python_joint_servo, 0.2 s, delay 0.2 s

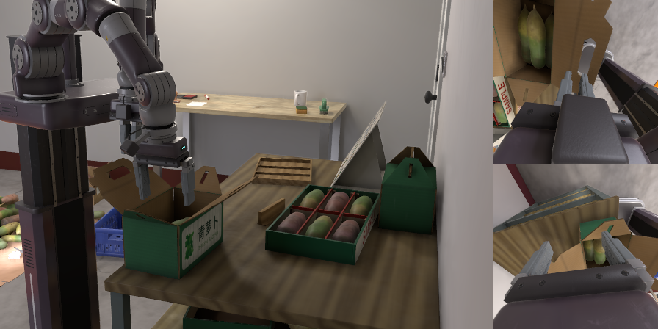R joints 14 47 26 56 8 52 -119, 557 -289 220, 0 11 -99, -98 -17 -2, 94. L joints -51 24 26 100 7 23 -35, 305 -128 246, 3 -12 -99, -98 -18 -1, 18. Torso joints 950. Base. Camera 1286 -1143 599, -51 82 -27, 84 53 2
right.servo_j([0.245, 0.822, 0.454, 0.984, 0.140, 0.911, -2.079])
right.gripper.move(0.094)
left.servo_j([-0.886, 0.425, 0.453, 1.747, 0.127, 0.408, -0.619])
left.gripper.move(0.018)
torso.move(0.950)
base.move(0.000, 0.000, 0.000)

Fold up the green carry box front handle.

right.servo_j([0.107, 1.056, 0.340, 0.773, 0.090, 0.930, -1.903])
left.servo_j([-1.054, 0.316, 0.539, 1.898, 0.228, 0.242, -0.557])
left.gripper.move(0.009)
